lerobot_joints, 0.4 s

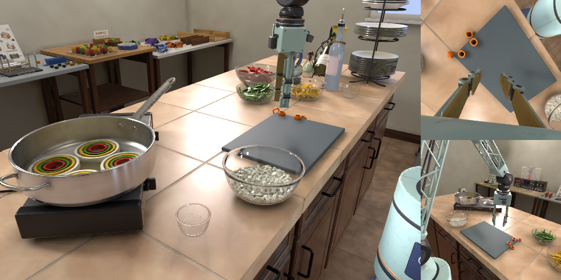R joints 98 15 122 2 43 -51, -43 -559 130, 2 0 -100, 75 66 2, 59. Torso joints 54. Base. Camera 1004 -106 493, -73 -53 -43, -59 81 0
{"j1.pos": 98.3, "j2.pos": 14.6, "j3.pos": 122.0, "j4.pos": 2.0, "j5.pos": 43.4, "j6.pos": -50.8, "grip.pos": 33, "t1.pos": 54.3, "forward.pos": 0.0, "left.pos": 0.0, "turn_left.pos": 0.0}

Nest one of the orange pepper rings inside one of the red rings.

{"j1.pos": 107.5, "j2.pos": 16.2, "j3.pos": 122.8, "j4.pos": -0.1, "j5.pos": 40.9, "j6.pos": -58.4, "grip.pos": 33, "t1.pos": 54.3, "forward.pos": -0.1, "left.pos": 0.0, "turn_left.pos": 0.0}
